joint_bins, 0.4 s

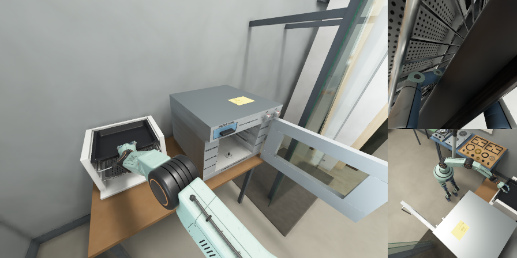R joints -30 56 58 62 -21 -58, 772 381 230, 91 19 -38, 37 8 93, 22, tips 0 -20 146, 14 8 147, -17 10 146. Torso joints 241. Base. Head -17 33. Camera 59 183 769, 80 -25 -55, -30 -95 0

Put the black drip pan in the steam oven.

128 130 125 130 128 126 16 128 132 128 124 125 128 131 126 128 128 128 128 128 128 128
